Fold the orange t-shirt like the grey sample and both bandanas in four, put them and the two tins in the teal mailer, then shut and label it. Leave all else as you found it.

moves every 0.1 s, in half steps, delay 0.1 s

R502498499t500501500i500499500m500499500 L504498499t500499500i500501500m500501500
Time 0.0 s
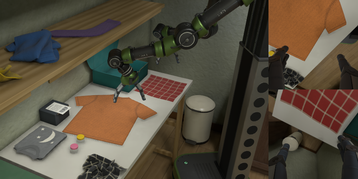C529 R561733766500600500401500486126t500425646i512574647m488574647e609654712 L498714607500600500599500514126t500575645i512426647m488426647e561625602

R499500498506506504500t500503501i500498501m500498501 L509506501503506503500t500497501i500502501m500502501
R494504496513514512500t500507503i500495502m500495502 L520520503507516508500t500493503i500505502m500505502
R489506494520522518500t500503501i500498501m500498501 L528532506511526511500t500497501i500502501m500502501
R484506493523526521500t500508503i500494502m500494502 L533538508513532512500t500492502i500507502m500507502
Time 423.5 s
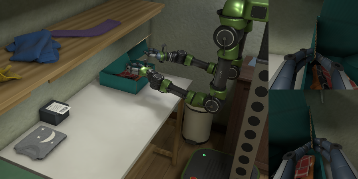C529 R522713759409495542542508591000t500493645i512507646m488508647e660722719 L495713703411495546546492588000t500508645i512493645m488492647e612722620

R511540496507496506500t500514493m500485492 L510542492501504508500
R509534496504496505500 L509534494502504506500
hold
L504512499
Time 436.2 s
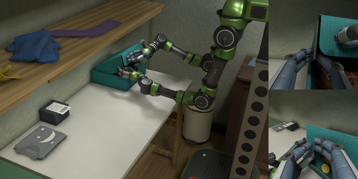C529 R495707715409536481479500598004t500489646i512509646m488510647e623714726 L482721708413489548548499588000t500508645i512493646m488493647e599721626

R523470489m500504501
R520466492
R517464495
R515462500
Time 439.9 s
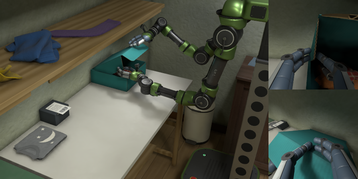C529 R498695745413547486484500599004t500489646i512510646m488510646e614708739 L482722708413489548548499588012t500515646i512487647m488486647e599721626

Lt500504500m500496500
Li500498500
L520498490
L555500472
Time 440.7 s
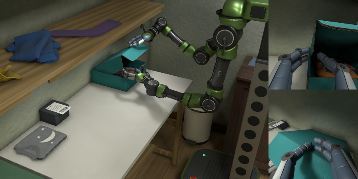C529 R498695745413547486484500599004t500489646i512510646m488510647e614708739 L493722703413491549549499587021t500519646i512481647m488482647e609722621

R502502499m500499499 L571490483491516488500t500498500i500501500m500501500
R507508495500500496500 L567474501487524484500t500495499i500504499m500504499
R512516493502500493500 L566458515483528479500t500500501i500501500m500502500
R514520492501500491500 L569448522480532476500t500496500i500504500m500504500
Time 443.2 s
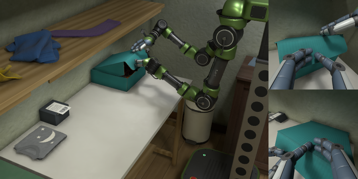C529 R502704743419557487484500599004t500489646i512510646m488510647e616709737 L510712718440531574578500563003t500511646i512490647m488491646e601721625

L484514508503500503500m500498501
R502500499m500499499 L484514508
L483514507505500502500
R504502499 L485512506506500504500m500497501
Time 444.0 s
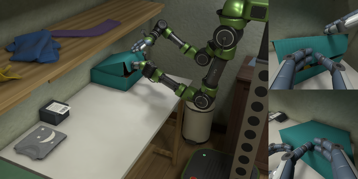C529 R502704743420558487484500599004t500489646i512510646m488510646e616709737 L505717720439526575578500563003t500511646i512490647m488492646e599721627

R506506498500500496500 L490508506506500504500m500495502
R505508496500500494500m500500501 L493508505
R507510495500500494500 L494510502503500503500m500495502
R507514497502500493500 L498512501
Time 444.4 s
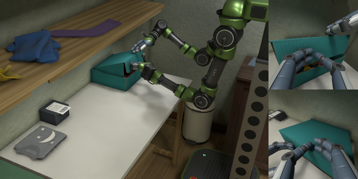C529 R503705743421560487484500599004t500489646i512510646m488510647e616709737 L503719721439523576578500563003t500511646i512491646m488491646e598721627

R506514498502500493500m500499500 L498512501503500503500i500498501m500494503
R504512499
Li500497501
Lm500494502
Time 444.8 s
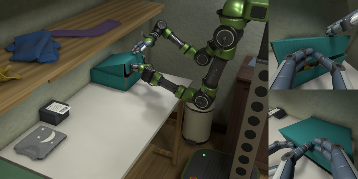C529 R503707742423562488484500599004t500489646i512510646m488510647e616709737 L503721721439521576578500563003t500511646i512492646m488491647e599721627

Rm500500499
Li500496502
Lm500493502
R504504499499502498500 L498500501i500495502
R506510498500502496500 L498506501
R507516495501502491500 L498512501
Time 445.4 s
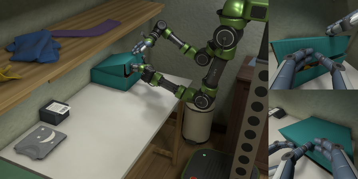C529 R503707742423563488484500599004t500489646i512510646m488510646e616709737 L503721721439521576578500563003t500511646i512492646m488490647e599721626

R507520495501504491500 L498514501i500494502
R507522495501504491500m500499500 L500512500
R509524494501504491500 L502508499i500493503
R509524496501506491500 L504504499i500492503
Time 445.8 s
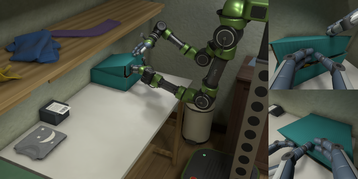C529 R504710742426566490486500599004t500489646i512510646m488510646e616709736 L503724721439521576578500563004t500511646i512492645m488488647e599721626

R507524497501506491500m500499500 L506502498m500496501
R507524497500506494500 L507500497m500497501
R505522496500506494500 L510498494i500491504m500498501
R507522495500506494500m500499500 L512496493m500498501
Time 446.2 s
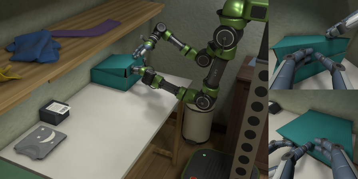C529 R505714741428569492489500599004t500489646i512510646m488510647e617710735 L505725720439521576578500563005t500511646i512491646m488488647e600721626

R505520496500506494500 L515496490m500499500
R506518498500506494500 L513496490i500494502m500503499
hold
R504504499m500499500 L507498497i500503498m500503499
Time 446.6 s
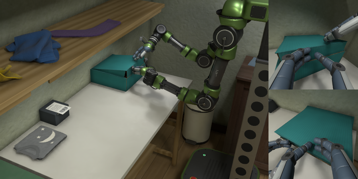C529 R506717741430572495493500600004t500489646i512510646m488510647e618711734 L506724719439521576578500563008t500511646i512484649m488488647e603722624

Li500506498
Li500506498
hold
R502500499 L502498495498500501500t500501500i500501499m500499500
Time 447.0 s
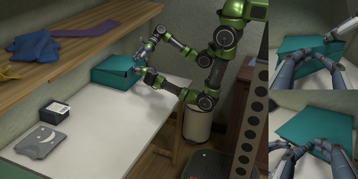C529 R506718741431572495493500600004t500489646i512510646m488510647e618711734 L507724719439521576578500563005t500511646i512489647m488489647e603722624

R501506497501502497500 L502496471494498507500
R503512497500504496500 L502494445489496515500t500502500i500498500
R503518497501506491500 L498496423484494519500m500499500
R503520497501506491500 L491498413481494523500t500502500i500498500m500498500
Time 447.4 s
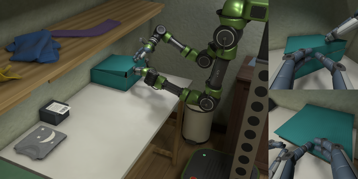C529 R506719741432573496494500600004t500489646i512510646m488510647e618711734 L507724715437521575577504563006t500512646i512489647m488489647e605722623

R503522497501506491500 L478498406475494525500
R503522497501506491500 L466500404469496525500t500502500i500498500m500498500
R502522499501506491500 L452502401465496527500
R502520499499506492500 L444504397465494525500t500502500i500497500m500498500
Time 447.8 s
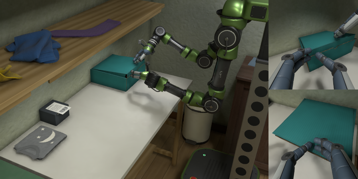C529 R506723740436577499498500600004t500489646i512510646m488510647e618711733 L503724698432522570573526563011t500515646i512487647m488487647e609722620

R502518499499506492500 L438506393465494525500m500498500
R502518499500504494500m500501500 L436506392465494525500t500502500i500497500m500497500
R502516499500504494500 L434506393463494526500m500498500
R502516499500502494500 L432508394463494526500t500502500i500498500m500498500
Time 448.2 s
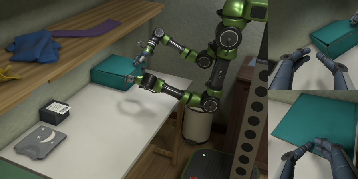C529 R506726740439579500501500600003t500489646i512510646m488509646e618711733 L493725680427526563566548558015t500517646i512484647m488484647e606722620

R502512499500502494500 L432506394463494526500t500502500
R502512499 L434508393463496526500t500503500i500498500m500498500
R502510499 L434508393463496526500t500502500m500498500
R502510499501500497500 L434508393463494526500t500502500i500498500m500497500
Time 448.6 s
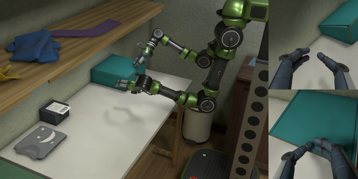C529 R506728740442581501502500600004t500489646i512510646m488509646e617711732 L483727664422527557558566548019t500519646i512482647m488483647e600721619

L432506394463494526500
Rm500501500 L430508394465494525500t500502500i500498500m500498500
L427508398465494525500
Rm500501501 L425510403465494525500
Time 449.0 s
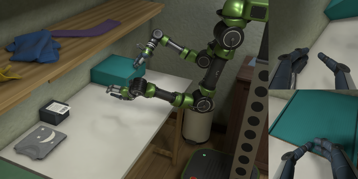C529 R506729740443582501502500600004t500489646i512510646m488510646e617711732 L470728644416526548544584532024t500521646i512480647m488480647e593720617

L419512410466494522500
Rm500501501 L413512416468494517500t500501500i500499500m500499500
L407514423471494514500
L404516426472494511500
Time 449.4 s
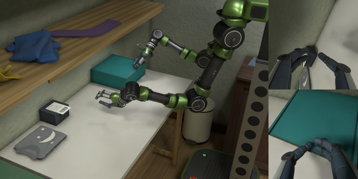C529 R506729740443582501502500600004t500489646i512510646m488510647e617711732 L456731629412524541533593516026t500522646i512479647m488479647e585718615

L401516430472494511500
L397516431472494511500i500499500m500499500
L396516434472494511500
L402516438474494510500
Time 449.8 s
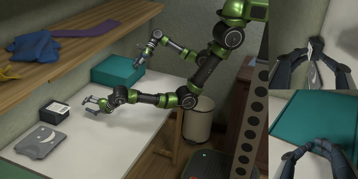C529 R506729740443582501502500600004t500489646i512510646m488510647e617711732 L441733618410525535528596504027t500523646i512479647m488479647e572712612

L433512456481496507500
L465504477
L491500493
hold
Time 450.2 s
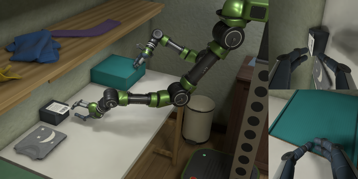C529 R506730740443582501502499600004t500489646i512510646m488510647e617711732 L428736609408524531523597493028t500523646i512478647m488478647e561706609

Rm500502500
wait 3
Rm500501501 L503498503
R503500503
hold
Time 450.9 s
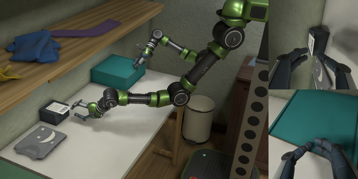C529 R506730740443582501502500600004t500489646i512510646m488510646e617711732 L428736609408525530523597493028t500523646i512478647m488478647e561706609

hold
R503500501
hold
Rm500502501
R503494501 L495498504501502502500t500499500i500501500m500501500
R501482504 L481502507500504506500
R498472512 L470506510502506510500i500502500m500502500
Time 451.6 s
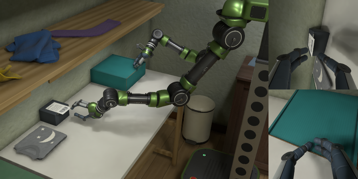C529 R506730740443582501502500600004t500489646i512510646m488510647e617711732 L428736609408524531523597493027t500523646i512478647m488478647e560706609

R493464520m500499500 L464508512503508512500t500499500
R484466534499494503500 L464508512504508509500
R474468553498484505500 L468506511
R464474572498474507500 L472502511t500499500i500501500m500501500
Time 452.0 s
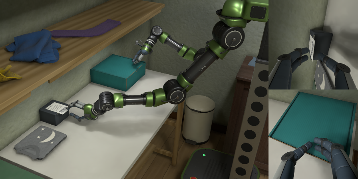C529 R504724744442582500500500600004t500489646i512510646m488510647e614709734 L421738611408518535517598494024t500521646i512480647m488480647e555702608

R456476589499468509500 L477500511
R450476597498466512500 L478500511
R447476601498466512500 L480500510
R458480583499472509500 L484498508
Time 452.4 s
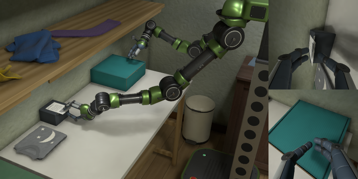C529 R496721758439579489482500598004t500489646i512510646m488510647e604700744 L417739613408518536517598494023t500521646i512481647m488481647e550697608

R475486551 L491498506
R492492523
hold
hold
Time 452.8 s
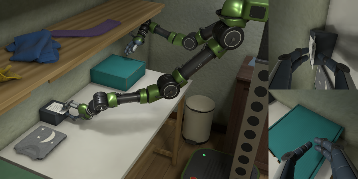C529 R491719766438577482473500596004t500489646i512510646m488510647e597689752 L415739614408518536517598494023t500521646i512481647m488481647e547695608

R503498501500500500500
hold
hold
Lt500495500i500505500m500505500
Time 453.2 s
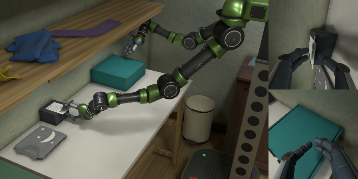C529 R491719766438577483473500596004t500489646i512510646m488510647e597688753 L415739614408518536517598494023t500521646i512481647m488481647e547694608

Lt500497499i500503499m500503499
Lt500493497i500506498m500505498
Lt500498499i500502499m500501499
Lt500496499i500503499m500503499
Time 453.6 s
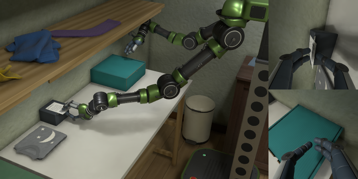C529 R491719766438577483473500596004t500489646i512510646m488510647e597688753 L415739614408518536517598494013t500515644i512485646m488485646e547694608

Lt500494499i500505499m500505499
Lt500493498i500506499m500506499
Lt500503501i500498501m500498501
Lt500500501i500500501m500500501
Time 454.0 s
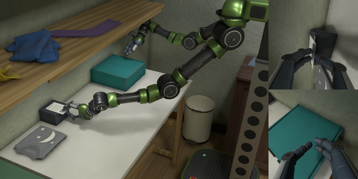C529 R491719766438577483473500596004t500489646i512510646m488510647e596688753 L415739614408518536517598494004t500510643i512489645m488489645e547694608

Lt500500503i500501502m500501502
Li500503501m500503501
Lt500497501i500504500m500504500
Lt500495500i500505500m500505500
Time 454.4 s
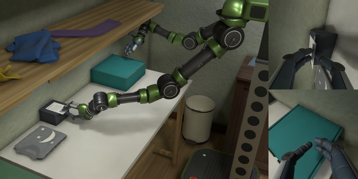C529 R491719766438577483473500596004t500489646i512510646m488510647e596688753 L415739614408518536517598494003t500510646i512490647m488490647e547694608

Li500505500m500505500
Lt500499500i500501500m500501500
Lt500496497i500503498m500502498
Lt500492496i500505497m500505497
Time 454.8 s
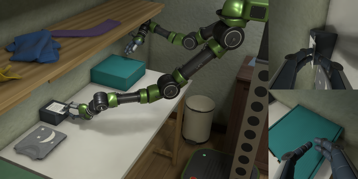C529 R491719766438577483473500596004t500489646i512510646m488510647e596688753 L415739614408518536517598494000t500508646i512492647m488492647e547695608

Lt500490495i500507497m500507497
Li500507497
hold
hold
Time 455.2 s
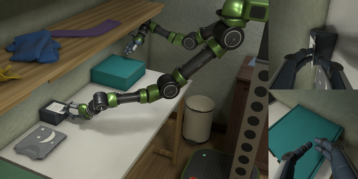C529 R491719766438577483473500596004t500489646i512510646m488510647e597688753 L415739614408518536517598494000t500507645i512493646m488493646e547694608

L504492500i500507497
L504488500
L504484500
L506482500
